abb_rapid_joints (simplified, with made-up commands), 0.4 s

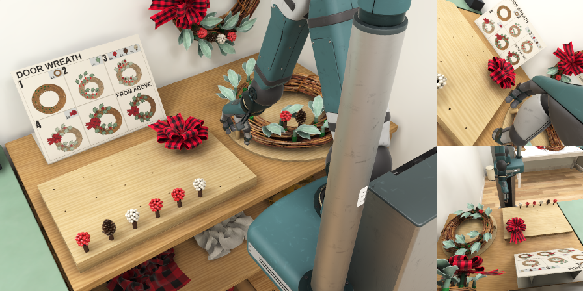R joints 4 18 141 -17 -13, 477 -25 147, 2 -14 -99, 99 10 0, 52, tips 15 14 124, 24 81 125, 7 80 125. Torso joints 717. Base. Camera -347 540 940, 66 -40 -64, -54 -84 -3
MoveAbsJ [4.3,18.3,140.8,-16.9,-12.9], v10, fine, tool0;
g_MoveTo 51.7;
Set_thumb [15.4,13.7,124.0];
Set_index [23.8,80.7,125.2];
Set_middle [6.6,80.1,125.5];
Set_torso [716.6];
Set_base [0.0,0.0,0.0];

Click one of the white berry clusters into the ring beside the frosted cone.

MoveAbsJ [-11.1,19.0,141.1,-17.8,-10.6], v300, fine, tool0;
Set_thumb [15.2,13.7,124.0];
Set_index [24.5,80.8,125.3];
Set_middle [6.6,79.9,125.4];
